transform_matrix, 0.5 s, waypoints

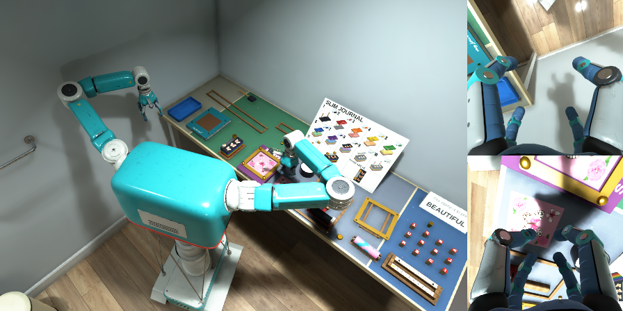R 347 -381 103, 1 -1 -100, 69 -73 1, 37, tips 0 -25 123, 24 0 123, 0 25 123, -25 0 123. L 404 343 208, -1 0 -100, -100 0 1, 93, tips 0 53 123, 53 0 124, 0 -53 123, -54 0 123. Base. Camera -486 -414 1194, 60 21 -77, 33 -94 -1
right matrix: 0.728 0.685 0.005 0.347 0.685 -0.728 -0.006 -0.381 0.000 0.008 -1.000 0.103; gripper: 0.037; thumb: 0.000 -0.025 0.123; index: 0.024 0.000 0.123; middle: 0.000 0.025 0.123; ring: -0.025 0.000 0.123
left matrix: -0.001 -1.000 -0.007 0.404 -1.000 0.001 0.001 0.343 -0.001 0.007 -1.000 0.208; gripper: 0.093; thumb: 0.000 0.053 0.123; index: 0.053 0.000 0.124; middle: 0.000 -0.053 0.123; ring: -0.054 0.000 0.123
base: 0.000 0.000 0.000

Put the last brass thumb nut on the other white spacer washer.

right matrix: 0.663 0.749 0.004 0.239 0.749 -0.663 -0.007 -0.545 -0.003 0.008 -1.000 0.103; gripper: 0.036; middle: 0.000 0.025 0.124
left matrix: -0.001 -1.000 -0.006 0.404 -1.000 0.001 0.001 0.344 -0.001 0.006 -1.000 0.208; thumb: 0.000 0.054 0.123; index: 0.054 0.000 0.124
